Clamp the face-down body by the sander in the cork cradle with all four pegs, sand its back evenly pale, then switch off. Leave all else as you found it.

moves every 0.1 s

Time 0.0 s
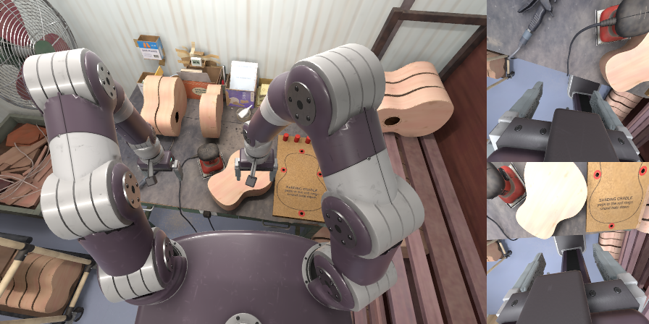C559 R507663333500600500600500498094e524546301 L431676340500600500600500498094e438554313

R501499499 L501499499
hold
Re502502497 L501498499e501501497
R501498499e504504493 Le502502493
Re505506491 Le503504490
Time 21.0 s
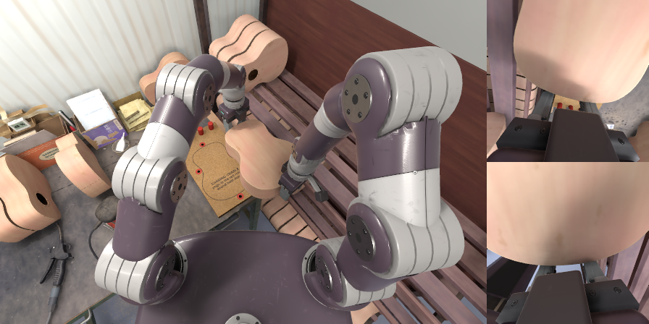C559 R535666321499600499576501565050e539543296 L490665384500600501424501435050e472570327

B503496491
B503495490
B502496493
hold
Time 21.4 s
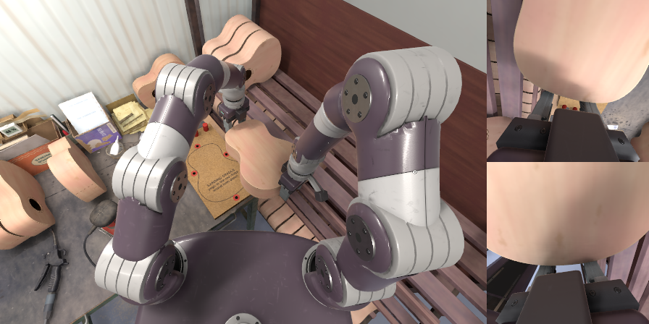C559 R535666321499600499576501566050e539543296 L490665384500600501424500435050e472570327

hold
hold
hold
hold
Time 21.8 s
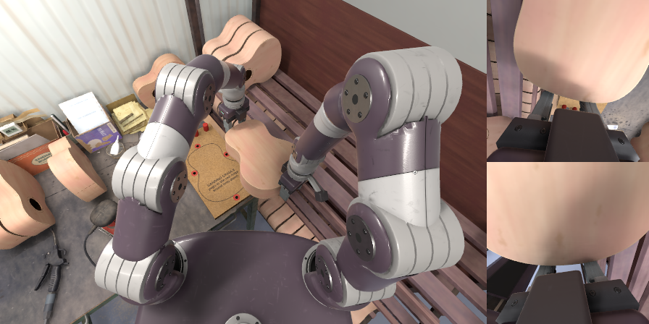C559 R535666321500600499576501565050e539543297 L490665385500600501424501435050e472570327

hold
hold
hold
hold
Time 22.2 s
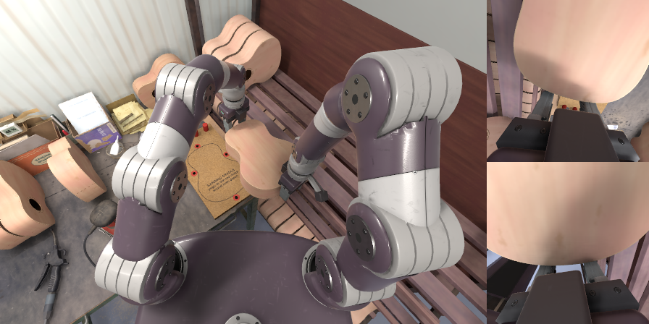C559 R535666321499600499576501566050e539543296 L490665384500600501424501435050e472570327

R487499508 L494501497
R476500511 L483503500
R463501514 L471504503
R455501516501497500500 L462504505
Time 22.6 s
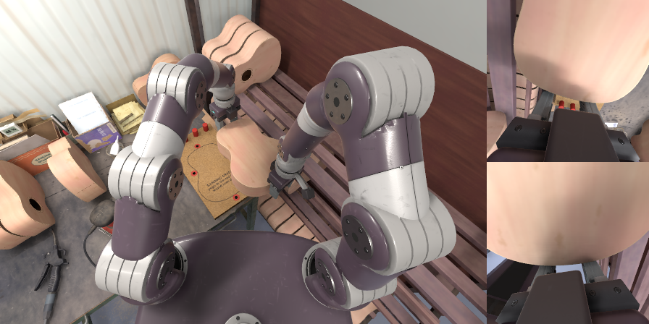C559 R525667324500600499576501565050e534544298 L480666387500600501424501435050e468570329

R450501517 L457505506
R448502517 L455506506499497501500
R448506517 L456509506
R450511517 L458513506
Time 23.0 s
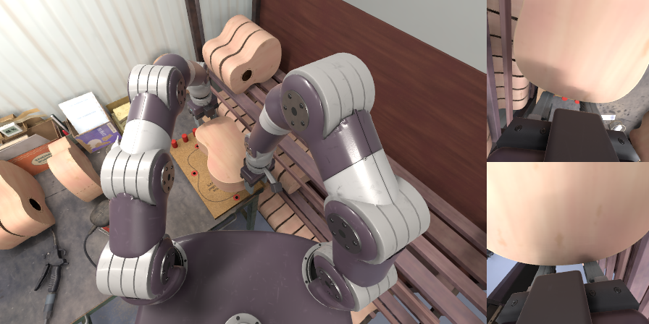C559 R506670329501600499575500566050e523549301 L461669392500600501425501434050e458573332

R454518516 L463521505
R460523514 L469527503
R471523511 L480527501
R481519509502497501500 L489523498
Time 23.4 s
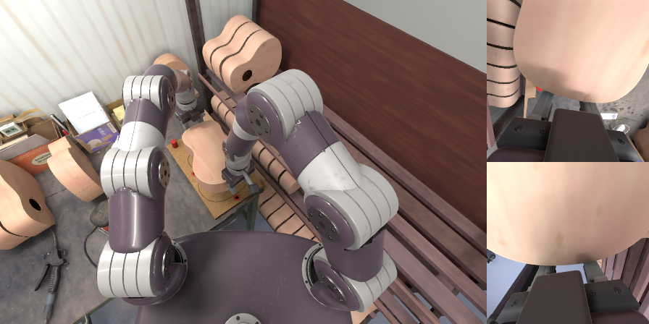C559 R495679332501600499575500566050e513559306 L449678395500600501425501434050e450582336

R489510507 L498513496
hold
L504500494
hold
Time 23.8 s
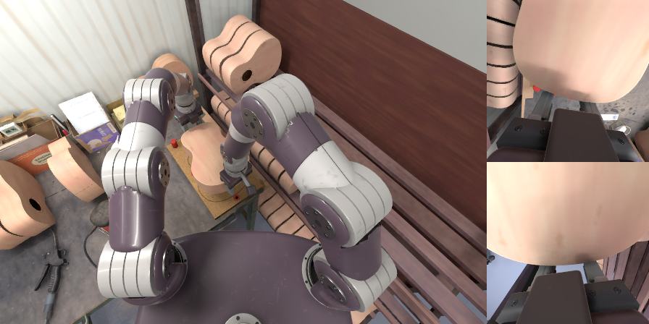C559 R493683332500600500575500566050e510562308 L447681395500600501425500434050e449584337

R495497505
hold
hold
hold
R496503506 L504507494
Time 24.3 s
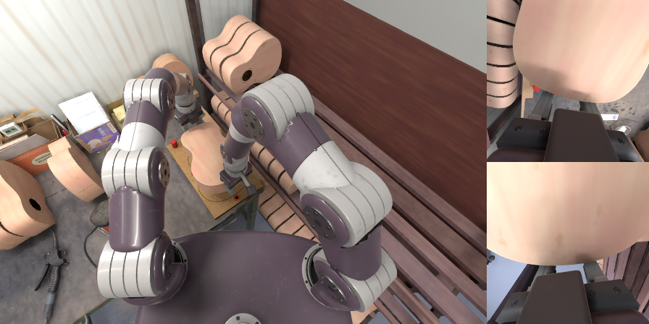C559 R493683332500600500575500566050e510562308 L447681395500600501425500434050e449584336

R496509506501497501500 L503514495499497500500
R495515507 L503521495
R495518508501497500500 L503523495
R495520508501496500500 L503525495500497500500
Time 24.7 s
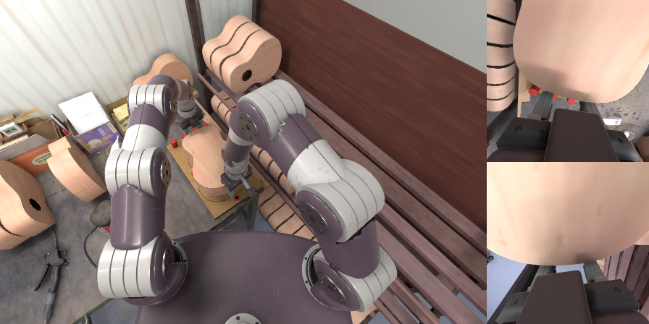C559 R493690333500600499575500567050e508567311 L446689395500600501425500434050e449590338

R495520507 L503525494
R495520507 L503525494499497500500
R495519507502497501500 L504524494
R495515507 L504521494
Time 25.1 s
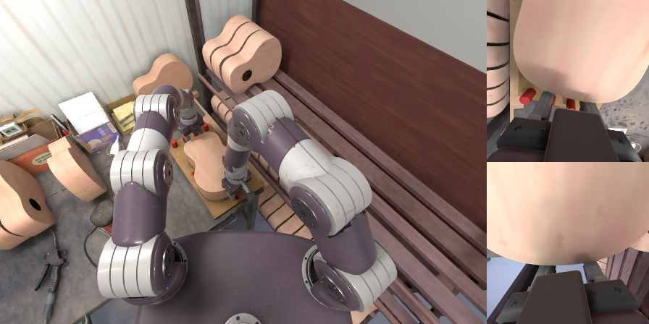C559 R493699333500600499574501568050e506576315 L446699395500600501426500433050e448598340

R495511507 L504517494
R495506506 L504511494
R495502506 L505507494
R496501505 L505505495
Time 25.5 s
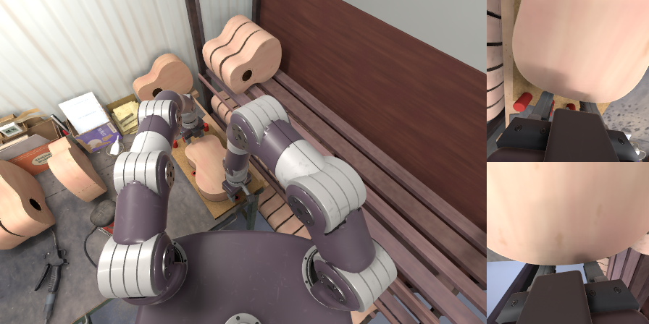C559 R493703334501600499573500568050e505579316 L446703396500600501426501433050e448602340

R496501504 L504505496
R498500502 L502504498
R500497500 L501502499
R500488499500500501500 L500497500500497500500
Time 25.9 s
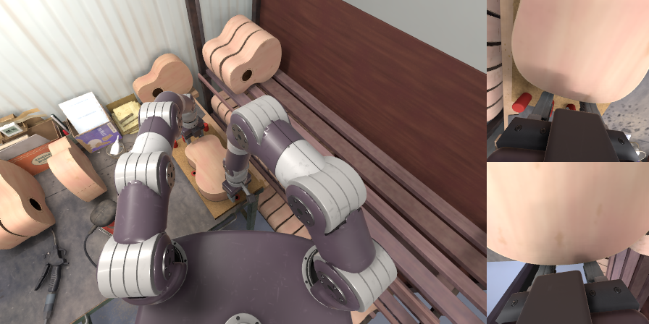C559 R493703334500600500573500568050e505579316 L445703396500600500426500432050e448604341

R500476498500503501500 L500490500501497500500
R501462497501506500500 L500483499501497500500
R503453496500508500500 L500480499500497500500
R504448497500509500500 L500476499500496500500
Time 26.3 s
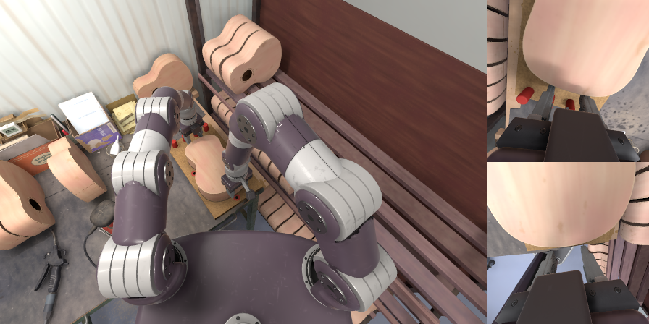C559 R493689333499600501578500562050e509566311 L445698396500600500429500429050e448599340

R507448498500510500500 L500473501500495500500
R517452497499513500500 L503472499499494500500
R529457497499515500500 L507474497499492500500
R541469498499516500500 L515482492499488500500
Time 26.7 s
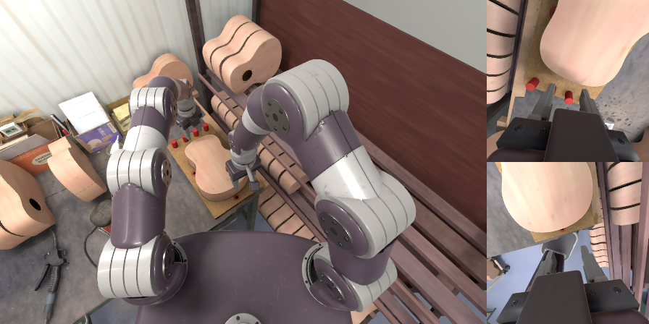C559 R500669333499600501588501547050e519551302 L446687396500600500436500423050e449590338

R550482498499516499500 L523492488500485500500
R554492498500516499500 L527498486500484500500
R555496499500516499500 L527500486500484500500
R555498499500515499500 L527500486500483500500
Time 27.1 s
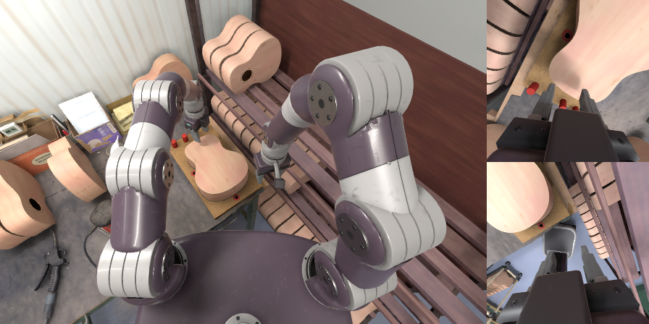C559 R520664332499600501597501526050e532545299 L456686392500600500455500410050e454585336

R555498498500515499500 L526500486499483500500
R555498498500516499500 L526500486499484500500
R555498498499516499500 L527500485500484500500
R556498499499515499500 L527500485500484500500
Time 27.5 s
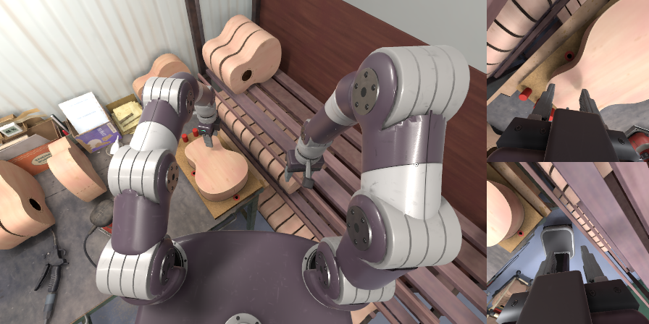C559 R543663332498600501600502504050e545543299 L467686386500600500479500402050e461581334

R556498499500515498500 L526499486500484499500
R555498498500515498500 L526500486499484499500
R555498498500515499500 L526500486500484500500
R555498498500516499500 L526500485500484500500
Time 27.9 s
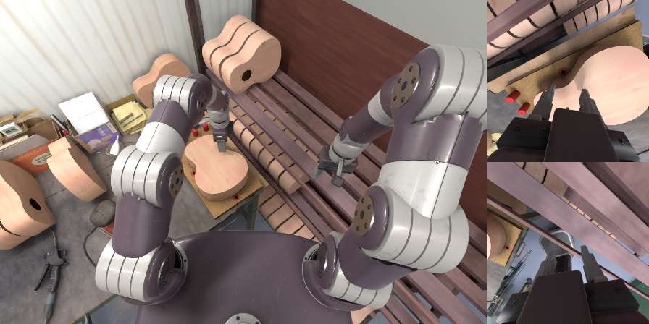C559 R566663332498600501598502482050e557544298 L478686380500600500503500400050e467579332

R555498499500516498500 L526500486500483500500
R555498498500515498500 L525500486500484500500
R555498498500515499500 L523500487499485499500
R553498498499515499500 L521500488499487499500
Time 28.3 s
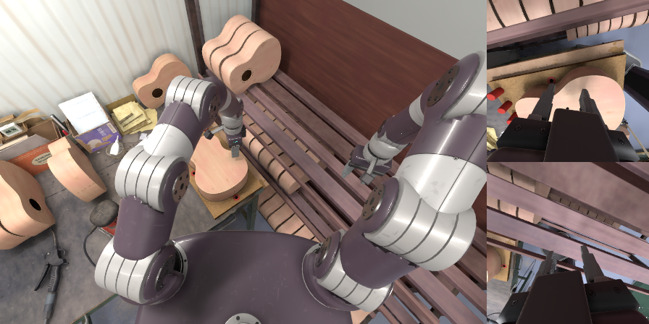C559 R588662332498600501592502461050e569546298 L489687375500600500526500403050e473578329

R550497499499514498500 L518500490500488500500
R541498498500512498500 L513500492500491500500
R531498498500509499500 L510499494500493499500
R517498499 L505499496
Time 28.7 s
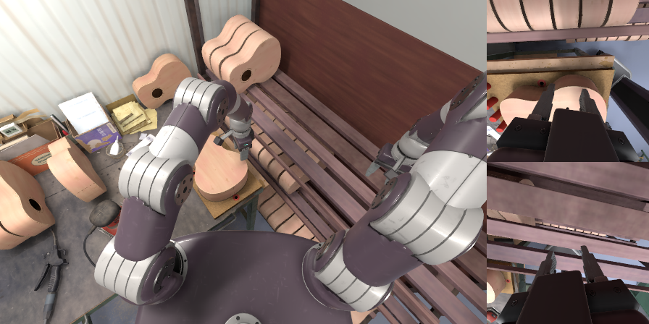C559 R606662331499600501584502445050e577549297 L495687372500600499540500408050e477578328

hold
hold
hold
hold
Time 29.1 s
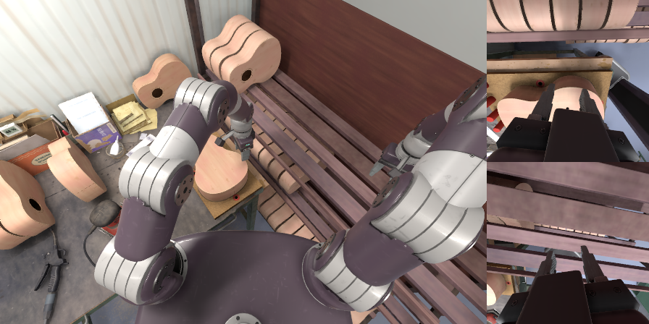C559 R607661331499600501583501445050e578550297 L496687371500600499541499409050e478578327

B503506503
B509517508
B516529513
B521539517
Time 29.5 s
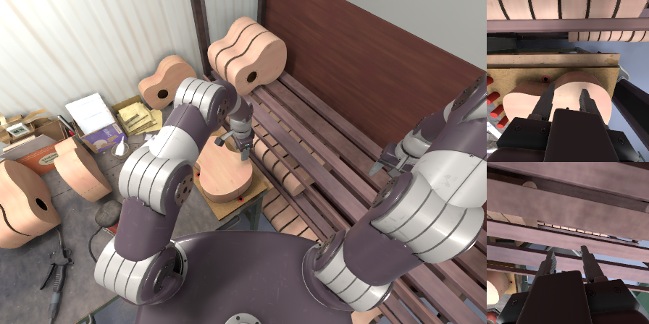C559 R606662332499600501583502445050e573550301 L495686372500600500540500409050e472578330

B525548521
B528554524
R500499498 B530557525
B529556525
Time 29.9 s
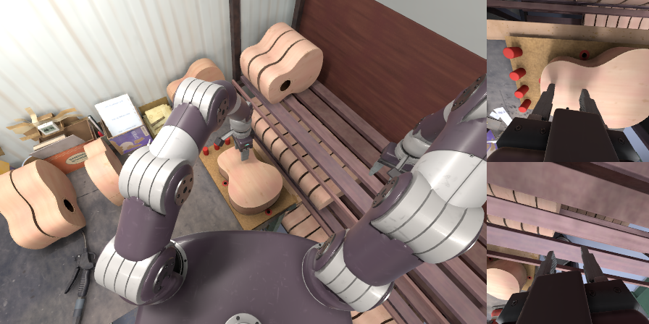C559 R607661331499600500583501445050e578550297 L496687371501600499540499409050e477578327

B528553524
B525548521
B521539517
B515529513
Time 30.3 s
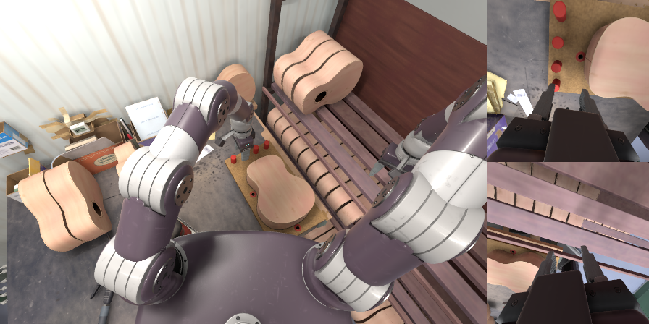C559 R608661331500600500583500445050e580550296 L497687371501600499540499409050e479578326

B509517508
hold
hold
hold
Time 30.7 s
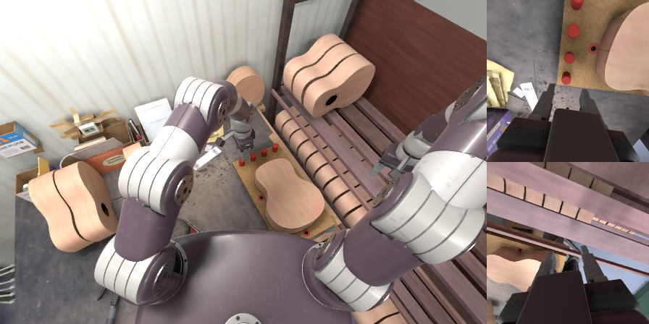C559 R608661331499600501583501445050e579550297 L496687371501600499540499409050e478577327

hold
hold
hold
hold
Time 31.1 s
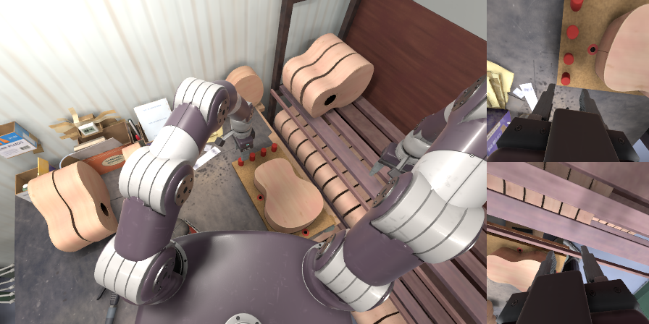C559 R607661331499600500583501445050e578550297 L496687371501600499540499409050e478578327

hold
hold
hold
L496509499500500500490
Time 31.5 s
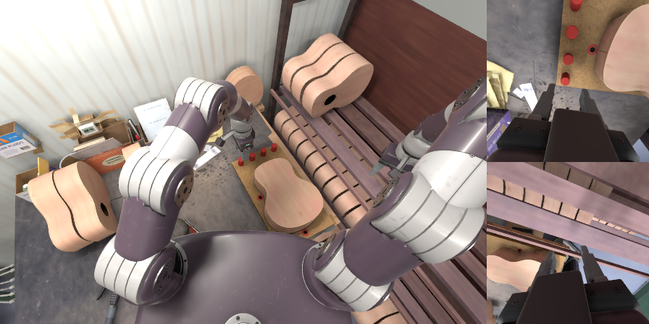C559 R607662331499600501583501445050e578550298 L496687371500600499540499409050e477578328

L494520499500501500500
L493531499
L493535500501501500500
L495532499
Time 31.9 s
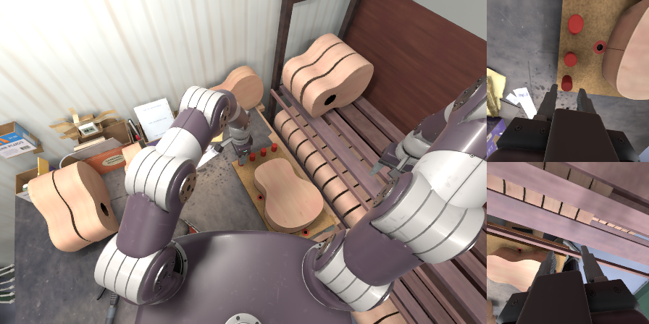C559 R607662331499600501583501445050e578550298 L494697371500600499539499408040e478586331

L498525499
L499513499
L499504499
hold
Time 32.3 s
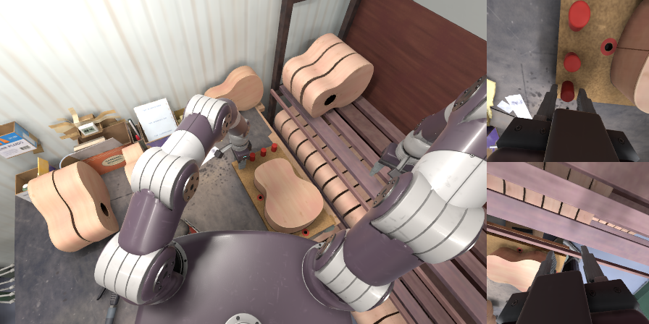C559 R607662331499600501583501445050e578550297 L493706371500600500539500408040e478592332

hold
L499499500500500500460
hold
L499499499
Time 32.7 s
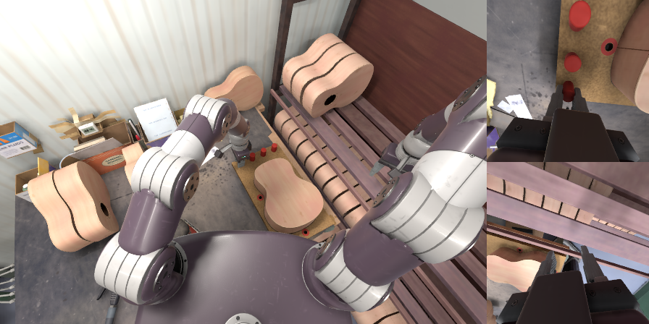C559 R607662331499600501583501445050e578550297 L493706371500600500539500408021e478592332

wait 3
L499498499
L499490499
L499481499
L499470498
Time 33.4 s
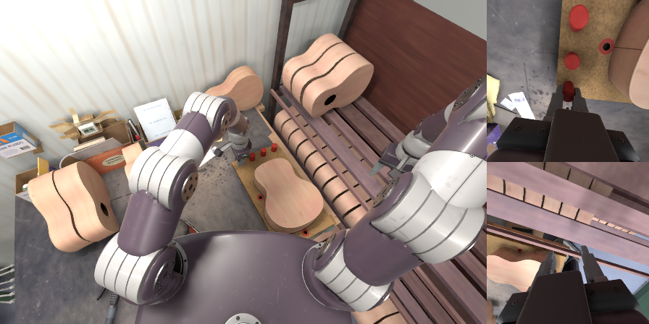C559 R607662331499600501583501445050e578550297 L493702371500600500539500408021e477589331

L500461497
L502457491500500500500
L506459483
L511471470
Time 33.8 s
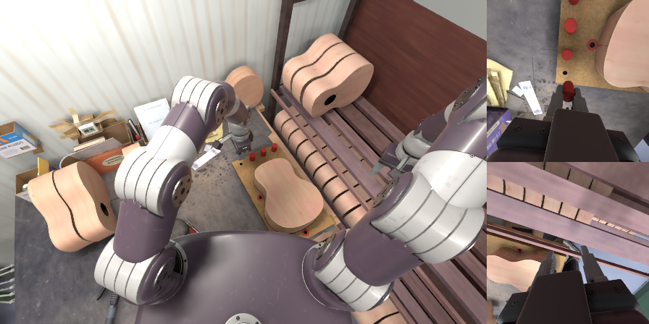C559 R607662331499600500583501445050e578550297 L495685368500600501539501408021e477574325

L516485459
L518495454
L519499453
L519500453
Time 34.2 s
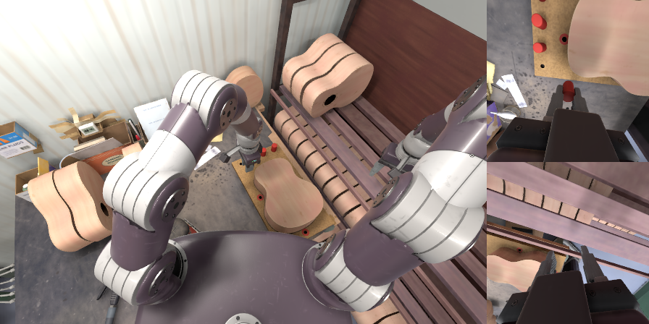C559 R607662331499600500583501445050e578550298 L502682351500600501539501408021e482566316

L518501454
L516509459
L513518466
L508523480
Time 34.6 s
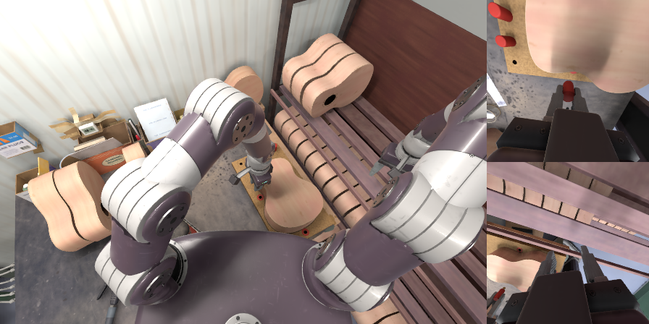C559 R607661332499600501583501445050e578550298 L509685334500600501539501408020e489565309

L502522492
L500514498
hold
hold
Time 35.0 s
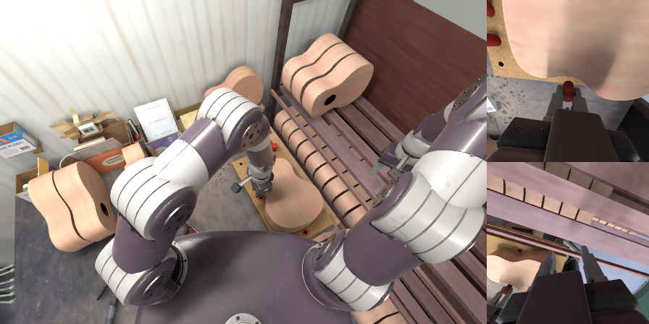C559 R607662331499600500583501445050e578550298 L510692332500600500539500408020e492570310

hold
L499499499
hold
hold
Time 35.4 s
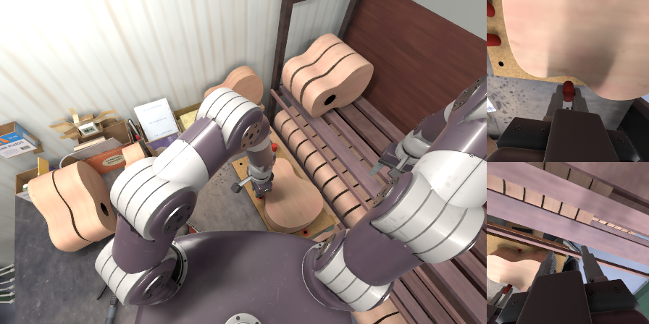C559 R607662332499600501583501445050e578550298 L510692332500600500539500408020e492570310

L500509500
L501519501
L504522502
L506518502
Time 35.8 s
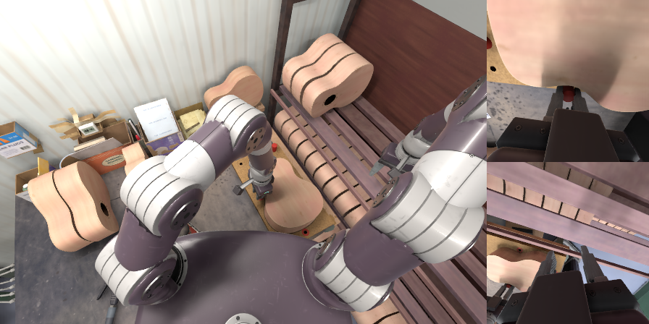C559 R607662332499600501583501445050e578550298 L512699333500600500539500408020e494576312

L504512501
L501506500
L500504500
L499506499
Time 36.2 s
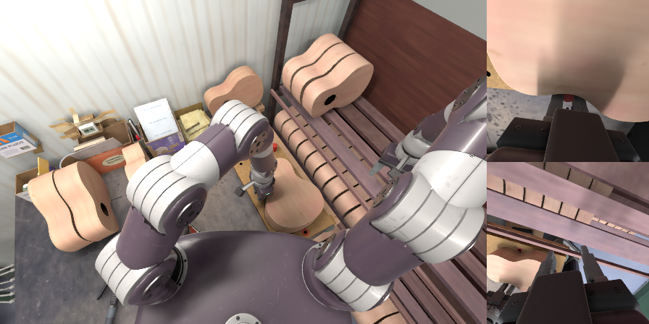C559 R607661332499600501583501445050e578550298 L513703334500600500539500408020e495579314

L499508499
L499508499
L499506499
L499505499
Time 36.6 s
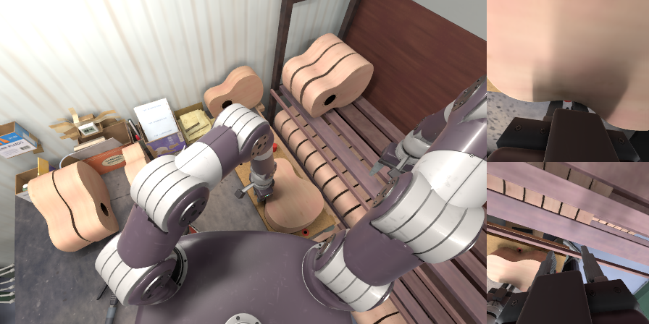C559 R607662332499600501583501445050e578550298 L512706333500600500539500408021e496582314

L499503499
hold
hold
L498501499500500500510
L497500498500500500509
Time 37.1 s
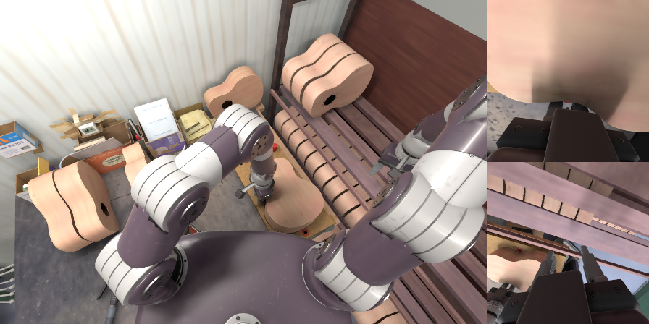C559 R607662332499600501583501445050e578550298 L513706334500600500539500408025e496583315

L496498498
L495493498500499500500
L496483498500495500500
L498470498500490500500
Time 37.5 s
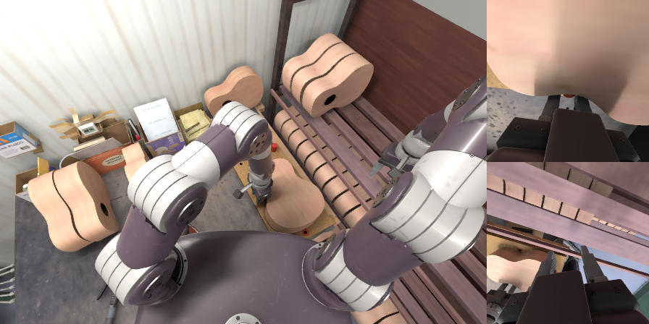C559 R607662331499600501583501445050e578550298 L511703333500600500542500409030e495580314

L499458499500485500500
L499453501500481501500
L498463511500475501500
L497479521499470500500
